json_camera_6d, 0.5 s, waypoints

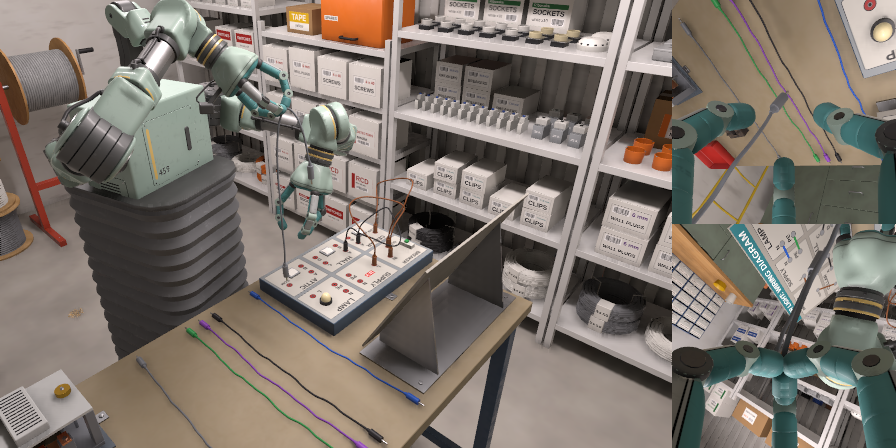R -97 -216 955, 77 58 26, 2 -44 90, 0, tips 0 -9 134, 6 4 134, -6 4 134. L -83 10 1109, -29 94 18, 61 4 79, 50, tips 0 33 147, 28 -16 147, -28 -16 147. Base. Camera 841, -1 -86 -50
{"right": {"position": [-0.097, -0.216, 0.955], "rotation": [-0.635, 0.687, 0.353, 0.022, -0.441, 0.897], "gripper": 0.000, "thumb": [0.000, -0.009, 0.134], "index": [0.006, 0.004, 0.134], "middle": [-0.006, 0.004, 0.134]}, "left": {"position": [-0.083, 0.010, 1.109], "rotation": [-0.735, -0.336, 0.589, 0.614, 0.040, 0.788], "gripper": 0.050, "thumb": [0.000, 0.033, 0.147], "index": [0.028, -0.016, 0.147], "middle": [-0.028, -0.016, 0.147]}, "base": [0.000, 0.000, 0.000]}

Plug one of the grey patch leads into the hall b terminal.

{"right": {"position": [-0.097, -0.216, 0.955], "rotation": [-0.634, 0.688, 0.353, 0.022, -0.441, 0.897], "gripper": 0.000, "thumb": [0.000, -0.001, 0.128], "index": [-0.003, -0.002, 0.126], "middle": [0.004, -0.003, 0.126]}, "left": {"position": [-0.083, 0.010, 1.109], "rotation": [-0.735, -0.336, 0.589, 0.614, 0.039, 0.788], "gripper": 0.049, "thumb": [0.000, 0.033, 0.147], "index": [0.028, -0.016, 0.147], "middle": [-0.028, -0.016, 0.146]}, "base": [0.000, 0.000, 0.000]}
